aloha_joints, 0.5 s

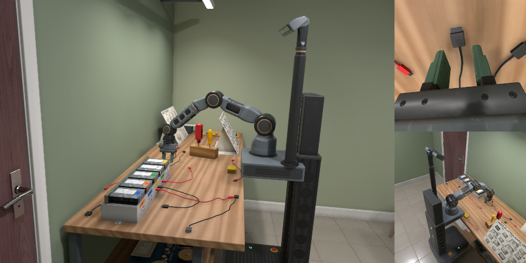R joints 8 61 71 13 50 -106, 618 -50 51, 0 18 -98, 100 -3 0, 37. Torso joints 548. Base. Camera 217 1671 598, 13 -97 -20, -99 -14 3
[0.148, 1.058, 1.247, 0.232, 0.876, -1.844, 0.39, 0.548, 0.000, 0.000, 0.000]

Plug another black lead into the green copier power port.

[0.140, 1.115, 1.239, 0.232, 0.823, -1.844, 0.33, 0.548, 0.000, 0.000, 0.000]
